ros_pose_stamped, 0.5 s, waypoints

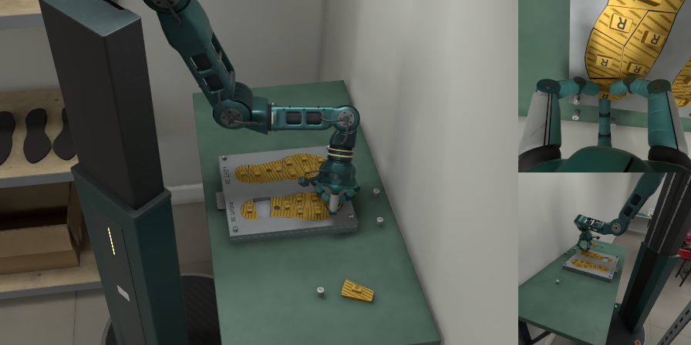R 275 -325 48, 2 5 -100, 83 56 4, 16, tips 0 -17 136, 15 9 137, -13 8 137. Base. Camera -733 -1008 1339, 52 49 -70, 68 -73 0
pose: {position: {x: 0.2754, y: -0.3245, z: 0.0476}, orientation: {x: -0.467, y: -0.884, z: -0.024, w: 0.003}}
gripper: {position: 0.0160}
thumb: {thumb_x: 0.0000, thumb_y: -0.0165, thumb_z: 0.1356}
index: {index_x: 0.0150, index_y: 0.0087, index_z: 0.1370}
middle: {middle_x: -0.0130, middle_y: 0.0075, middle_z: 0.1366}
base: {forward: 0.0000, left: 0.0000, turn_left: 0.000}

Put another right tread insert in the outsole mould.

pose: {position: {x: 0.2755, y: -0.3246, z: 0.0352}, orientation: {x: -0.467, y: -0.884, z: -0.024, w: 0.002}}
gripper: {position: 0.0013}
thumb: {thumb_x: 0.0000, thumb_y: 0.0005, thumb_z: 0.1235}
index: {index_x: -0.0130, index_y: -0.0043, index_z: 0.1080}
middle: {middle_x: 0.0130, middle_y: -0.0045, middle_z: 0.1115}
base: {forward: 0.0000, left: 0.0000, turn_left: 0.001}
